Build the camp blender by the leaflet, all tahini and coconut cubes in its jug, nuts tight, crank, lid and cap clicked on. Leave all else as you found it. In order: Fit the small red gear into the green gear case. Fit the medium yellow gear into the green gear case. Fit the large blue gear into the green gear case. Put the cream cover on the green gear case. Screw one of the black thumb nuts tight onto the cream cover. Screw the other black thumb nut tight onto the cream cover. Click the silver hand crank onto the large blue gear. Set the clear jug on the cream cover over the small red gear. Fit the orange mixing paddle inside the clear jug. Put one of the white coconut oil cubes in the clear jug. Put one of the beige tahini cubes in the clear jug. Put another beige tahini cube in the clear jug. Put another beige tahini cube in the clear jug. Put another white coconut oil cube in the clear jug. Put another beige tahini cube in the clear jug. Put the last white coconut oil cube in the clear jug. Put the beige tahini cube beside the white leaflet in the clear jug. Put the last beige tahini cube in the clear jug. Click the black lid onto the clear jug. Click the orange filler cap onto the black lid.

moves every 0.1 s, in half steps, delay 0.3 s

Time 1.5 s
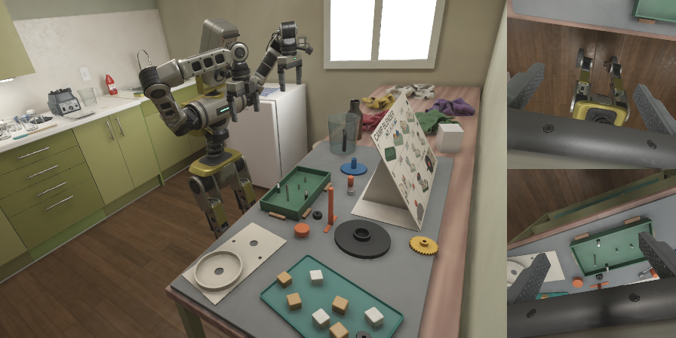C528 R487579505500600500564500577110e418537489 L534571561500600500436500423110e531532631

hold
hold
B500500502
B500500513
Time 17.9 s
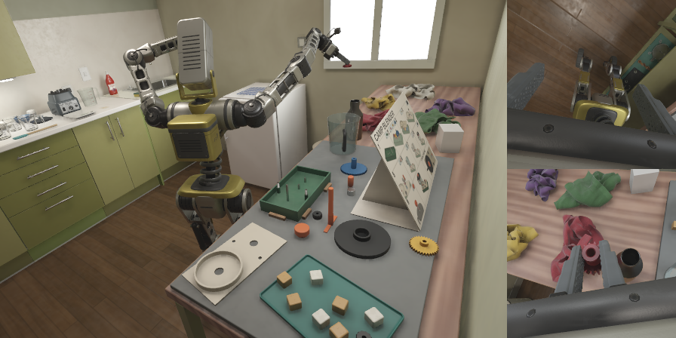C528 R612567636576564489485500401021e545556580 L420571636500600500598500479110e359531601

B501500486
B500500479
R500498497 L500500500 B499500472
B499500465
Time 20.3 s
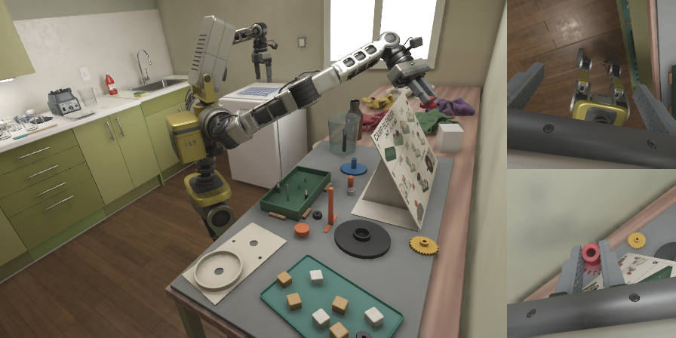C528 R619568449535564432411500455021e534556470 L508571605500600500540500408110e444531635

B500500435
B500500440
R501500502 B500500445
L500500503 B500500451
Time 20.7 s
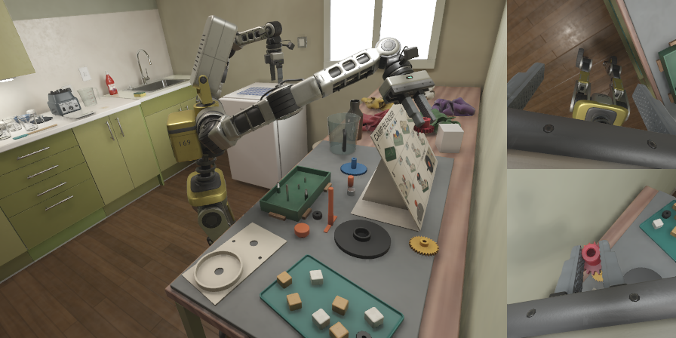C528 R595568410519564426403500476021e517556450 L522571587500600500518500402110e466531630

B500500457
B500500464
R501498502 B500500471
B500500478
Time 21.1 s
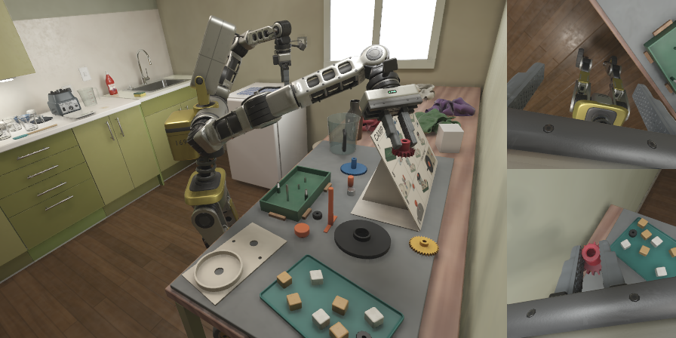C528 R570568383504564424400500494021e499556436 L530571571500600500500500400110e484531623

R502500503 B500500485
R502500503 L500500503 B500500492
hold
hold
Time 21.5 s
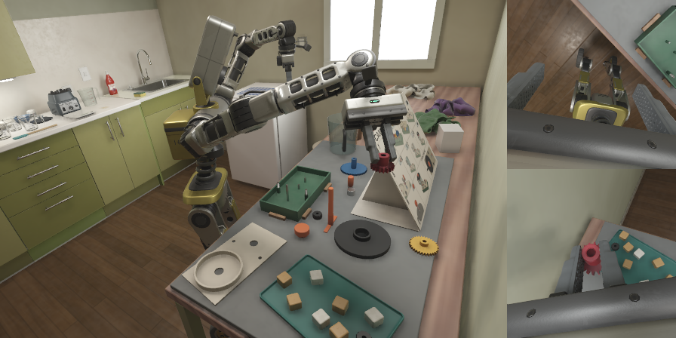C528 R557567372498564423400500503021e492556432 L533571563500600500492500400110e490531619

hold
hold
R498506517503496500500
R496514541503492500500
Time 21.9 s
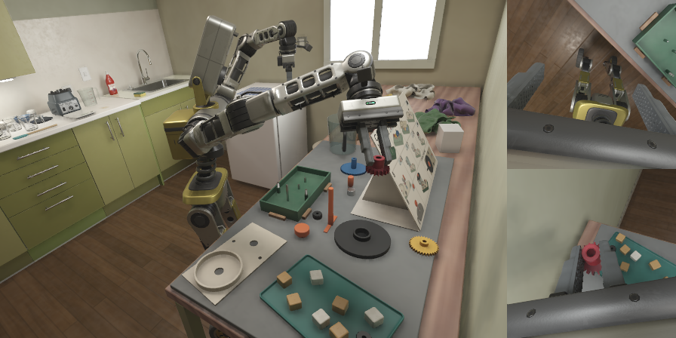C528 R556567372497564423400500503021e492556432 L533571562500600500491500400110e491531619

R490524566506486501500
R486532587507480502500
R485540602510476503500
R485548615510474503500
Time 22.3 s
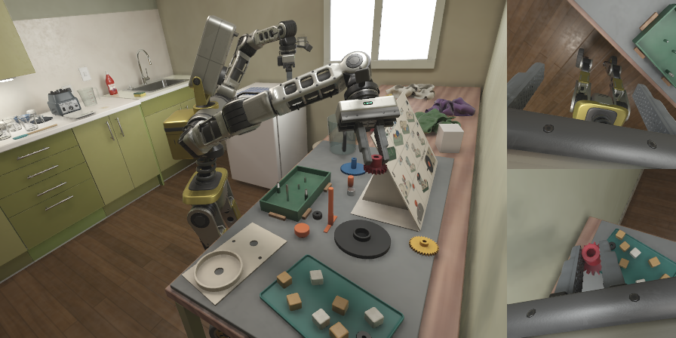C528 R555570378501565424400500499021e485556426 L533571562500600500491500400110e491531619

R483552619510474503500
R482556622507474502500
R484560621506472501500e491508492
R484560618506472501500e499502498
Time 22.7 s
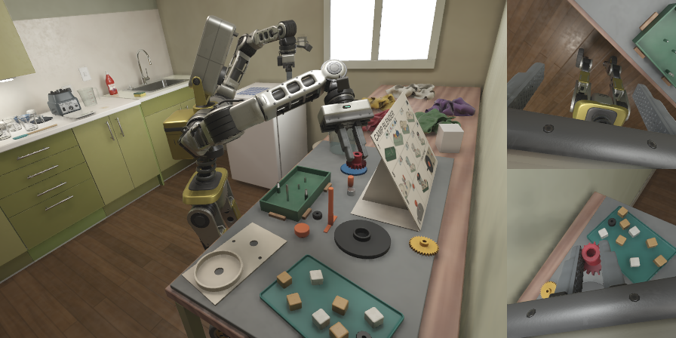C528 R552579400514569429402499480021e477559419 L533571562500600500491500400110e491531619

R484562618506472501500
R484564618503472500500
R486568617502474499500
R486568617502474499500
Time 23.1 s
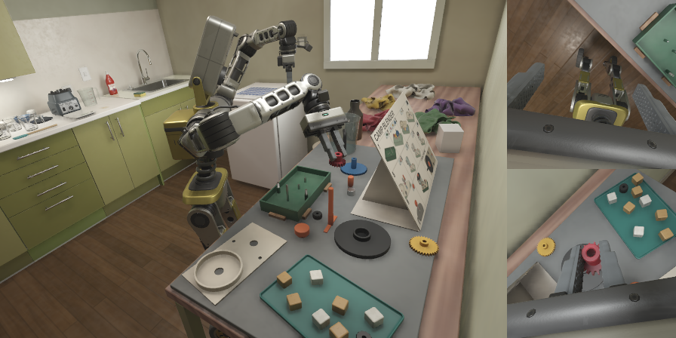C528 R548591426527571435408500461021e477560418 L533571562500600500491500400110e491531619

R486570614500474500500e548500534
R485570612499474498500e556500543
R484572611498474497500e563506553
R485574609498474497500e567512562
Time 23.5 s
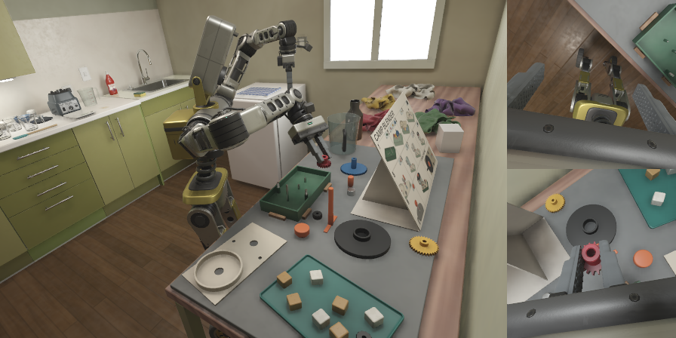C528 R545603448539571441416501445021e482561421 L533571562500600500491500400110e491531619

R486574607496474498500e571520577
R486576607495476496500e572528588
R487574598496478495500e565536591
R487570585496480495500e553540583
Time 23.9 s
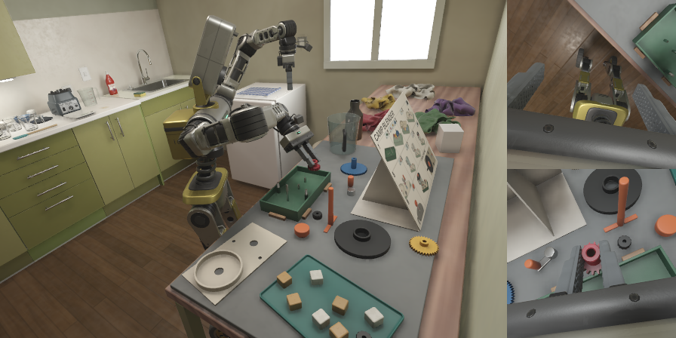C528 R542619472551569449428501430021e496562433 L533571562500600500491500400110e491531619

R490556560498486497500e536534563
R495538534499492498500
R498520514
hold
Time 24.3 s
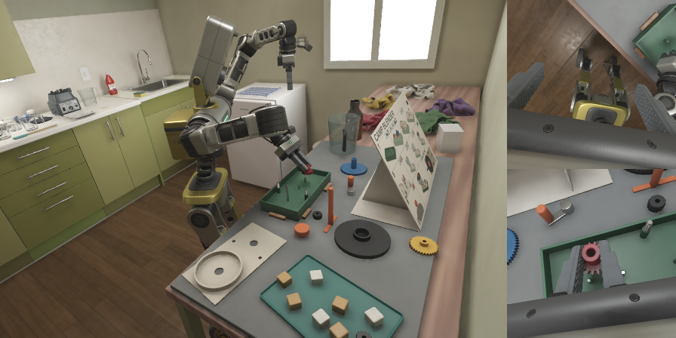C528 R539636495562565456442500419021e512571455 L533571562500600500491500400110e491531619

hold
R500500500
hold
R498506501
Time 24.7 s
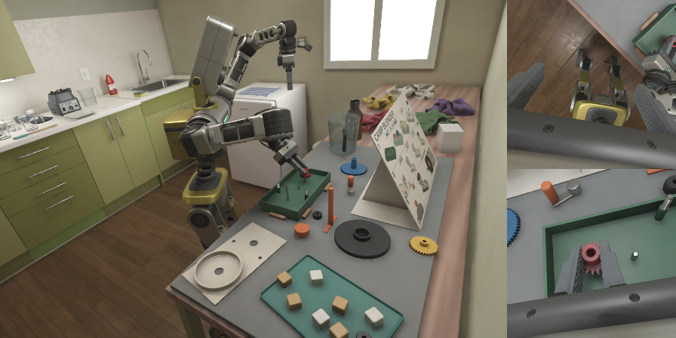C528 R538640498563565457444500417021e513573457 L533571562500600500491500400110e491531619

R498514501
R500524500
R501530502
R500528500
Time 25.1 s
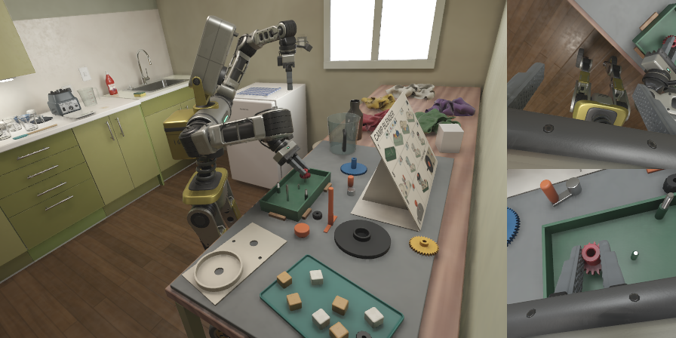C528 R538642498563565457444500417021e513574457 L533571562500600500491500400110e491532619

R500522500
hold
R500504500
hold
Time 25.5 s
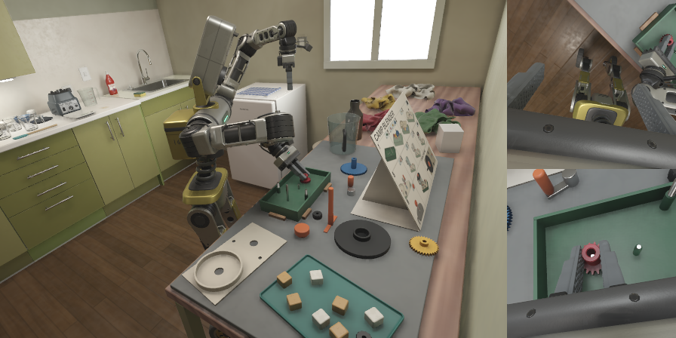C528 R538647498563565457444500417021e514577459 L533571562500600500491500400110e491532619

hold
R500502500500500500518
hold
R500500500
hold
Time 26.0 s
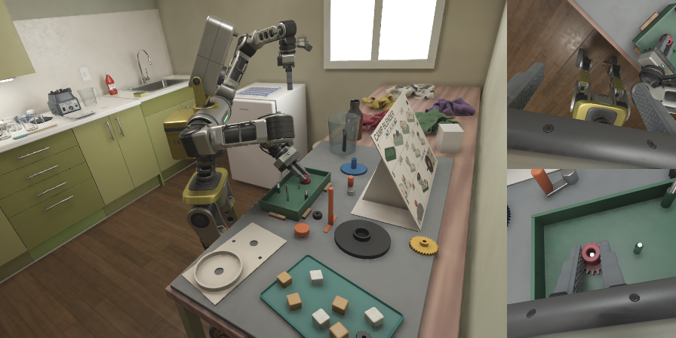C528 R538648498563564457444500417021e514578459 L533571562500600500491500400110e491532619

R500492500
R500480500
R501464492
R503448475500498500500
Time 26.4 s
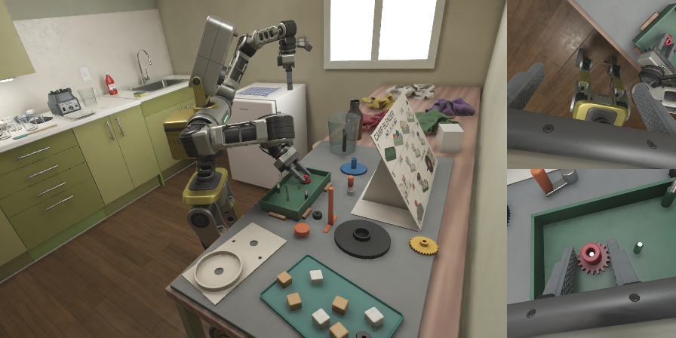C528 R538648498563564457444500417039e514578459 L533571562500600500491500400110e491532619

R508442451500494500500e465448434
R515446423500492503500
R520452404500490503500
R526456392501488502500
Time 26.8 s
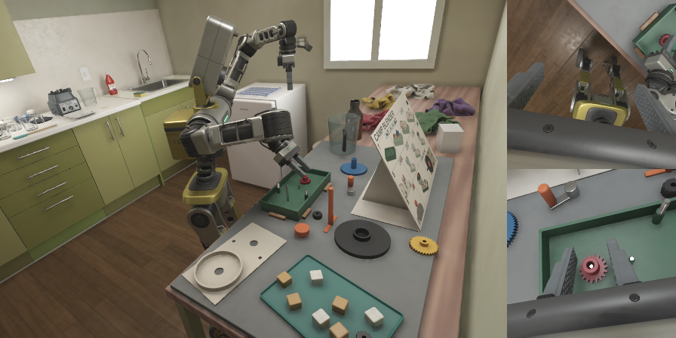C528 R539637493564564458445500416039e510570451 L533571563500600500491500400110e491532619

R530454391500488500500e390488382
R536454392500488500500e386496403
R544456396500488500500
R550460397500488500500
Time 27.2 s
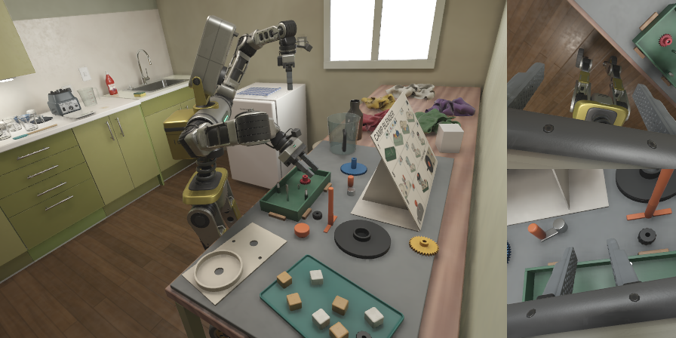C528 R545627470567566464453500412039e490565425 L533571562500600500491500400110e491531619

R556472399500488500500e425540451
R562490403500488500500e450542468
R567512406498486501500e474532482
R574528409497486500500e491522492
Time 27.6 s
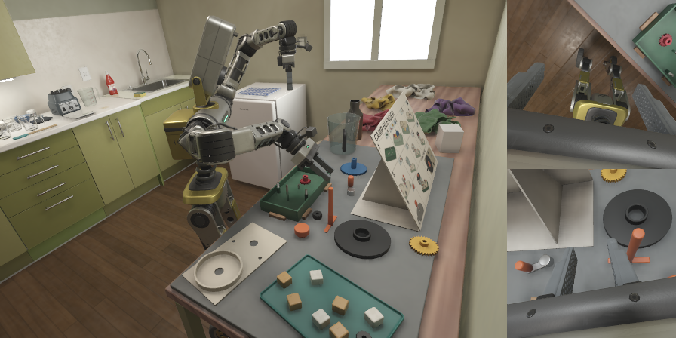C528 R553619451569566470460501408039e473568413 L533571562500600500491500400110e491532619

R579540415499488498500
R579548422499488498500
R582554430499488498500
R583564437499488498500
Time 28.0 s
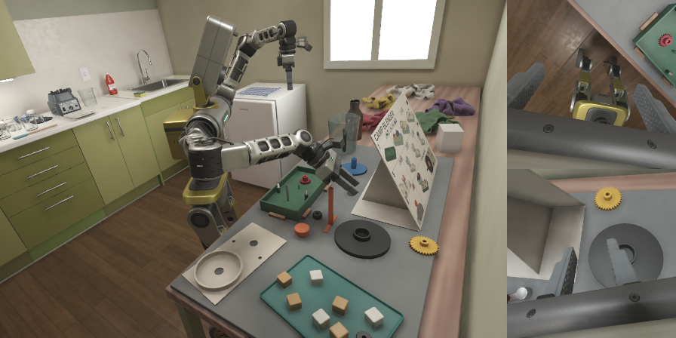C528 R568622430572566477469500405039e466575409 L533571562500600500491500400110e491531619

R582568445499488498500
R579568452499490498500
R569556462500492497500
R550542477
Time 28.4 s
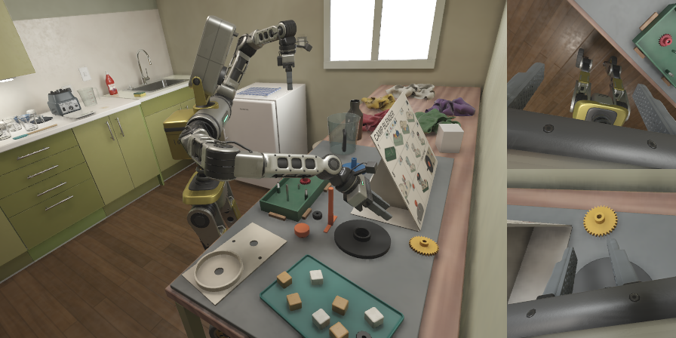C528 R586635415574565483477500403039e475578412 L533571562500600500491500400110e491531619

R530526490500496500500
R513512500
hold
hold
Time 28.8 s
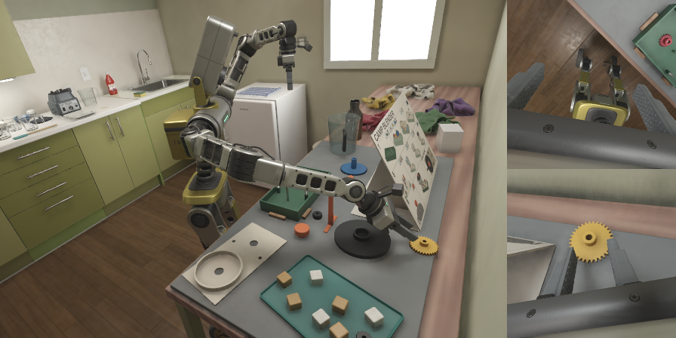C528 R599645407576564487483500402039e489587420 L533571562500600500491500400110e491531619

hold
hold
R501502502
R502502503
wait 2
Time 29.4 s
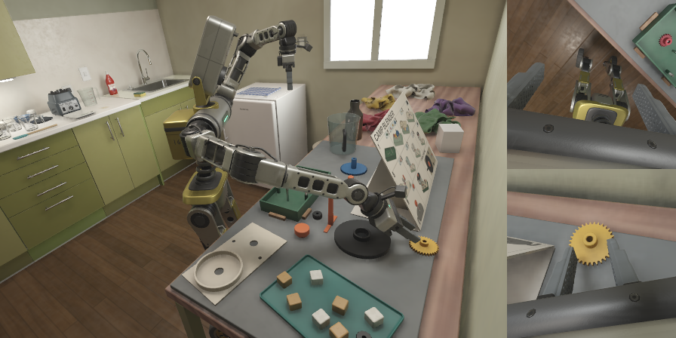C528 R599646407576564487483500401039e490587420 L533571562500600500491500400110e491532619

hold
R508508501
R520516500
R529526498
R534528495
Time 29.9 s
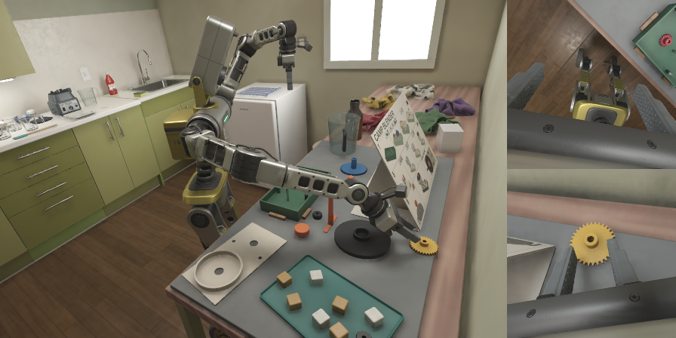C528 R600646407576564487483500401039e490587421 L533571562500600500491500400110e491532619

R529526495
R520520497
hold
R504502499
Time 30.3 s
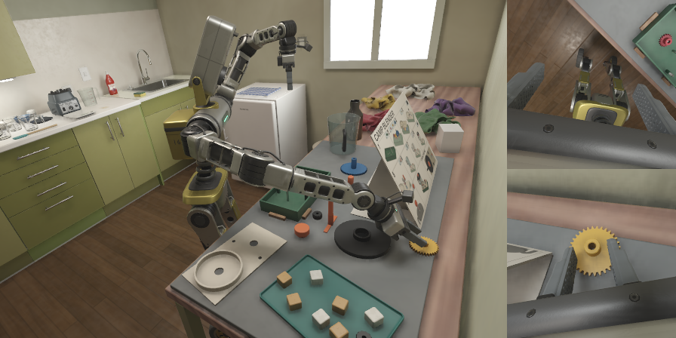C528 R606651407575564487483500401039e498596428 L533571562500600500491500400110e491531619

hold
R500500500
hold
R499500498500500500462
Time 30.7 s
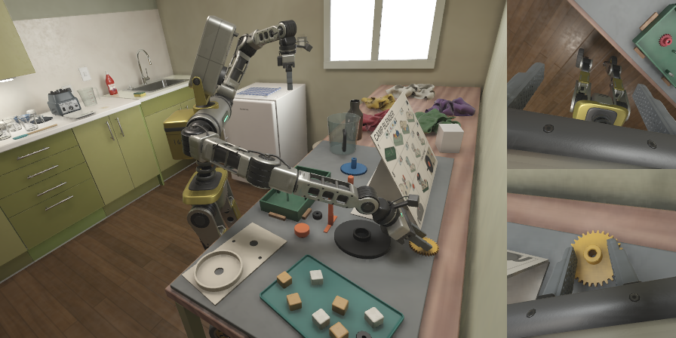C528 R608653406576564487483500401039e499598430 L533571562500600500491500400110e491531619

hold
R500500500
hold
hold
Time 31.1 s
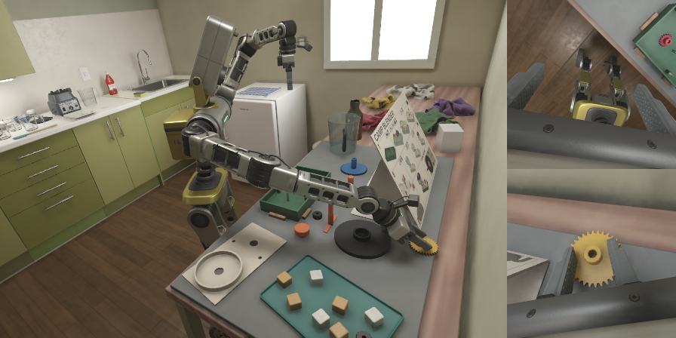C528 R608653406576564487483500401033e499598430 L533571562500600500491500400110e491532619

hold
R500484500
R500464500
R496436501
R489418506500502500500
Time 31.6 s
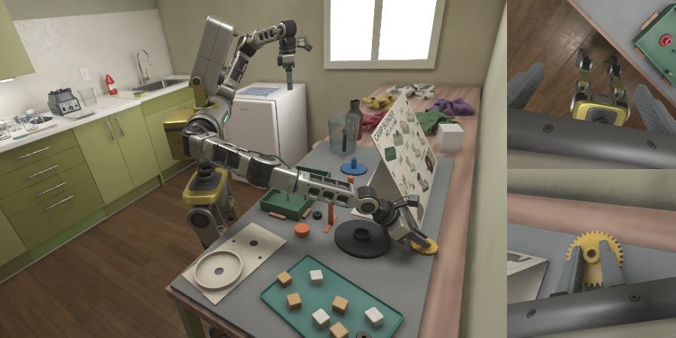C528 R608652406576564487483500401020e499597430 L533571562500600500491500400110e491532619

R468414511500504500500
R443424521501506502500
R419442532501508502500
R407452543501510502500e414464447
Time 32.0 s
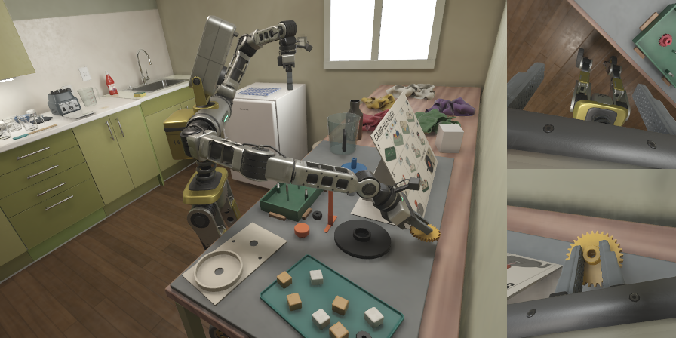C528 R606639407575564486482500402020e496589426 L533571562500600500491500400110e491532619

R402452552501512502500
R400448556501512502500
R402448562501512502500
R404450568500512503500
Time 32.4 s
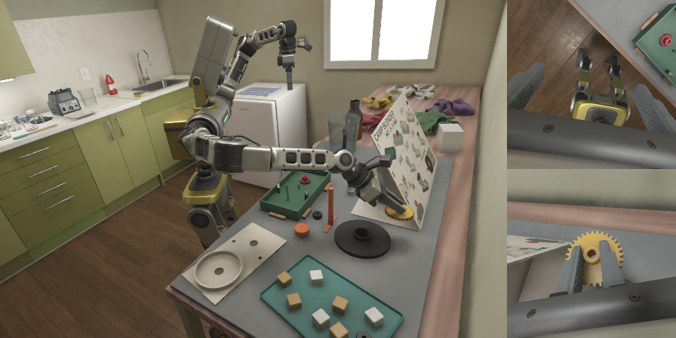C528 R589626415574565481476500403020e481576415 L533571562500600500491500400110e491532619

R409458575500512503500
R412466582501514502500e483486498
R415484590501514502500e502478506
R419500595498514501500e525476513
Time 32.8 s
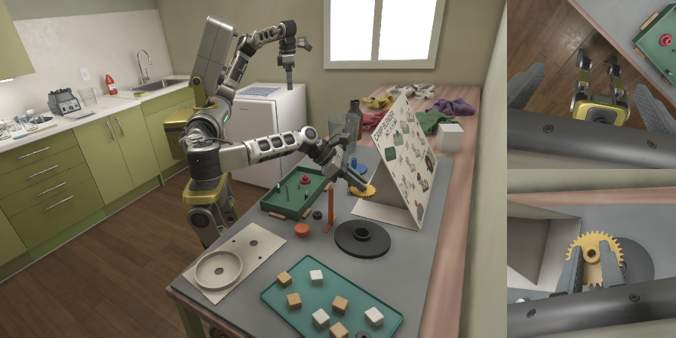C528 R567615429572565475467500406020e466575409 L533571562500600500491500400110e491532619

R426520597498514501500e548470524
R434538601500512503500e572466538
R442552602500512503500e596470557
R448560603500512500500e616474580
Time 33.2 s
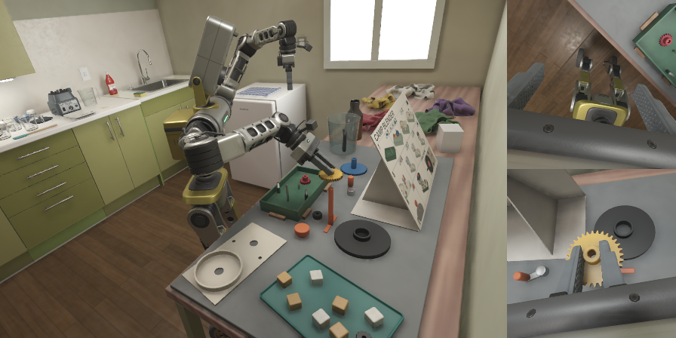C528 R547613451569565467456500410020e468570411 L533571562500600500491500400110e491531619

R455562602500512500500e623482602
R458564600500512500500e621504619
R469562584500510500500e599528610
R477562563502506499500e571540587
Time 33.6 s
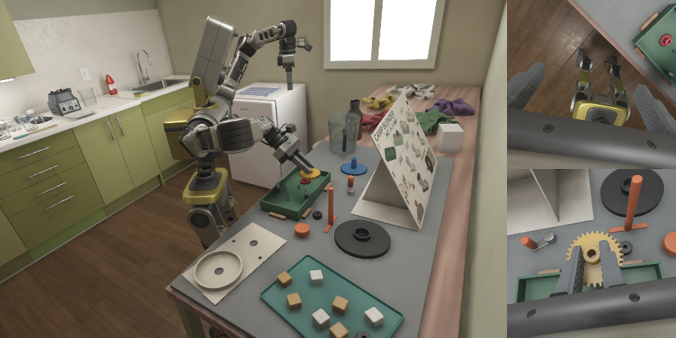C528 R537623470566565461449500414020e485565421 L533571562500600500491500400110e491531619

R487552535
R495536514
R500520503
R500508500500500500500
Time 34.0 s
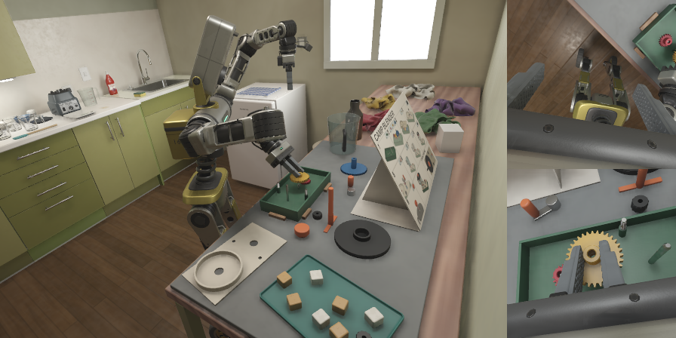C528 R531637486564564457444500417020e506569444 L533571562500600500491500400110e491531619

hold
hold
hold
hold
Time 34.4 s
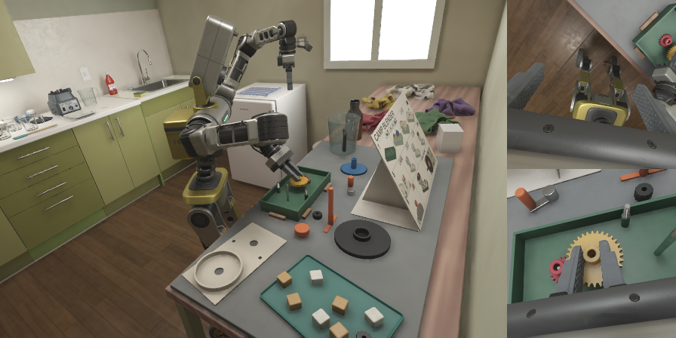C528 R531640487564564457444500417020e509573447 L533571562500600500491500400110e491531619

R502498499
R500498497
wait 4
R498502501
R500508503
R500514503
R498524501
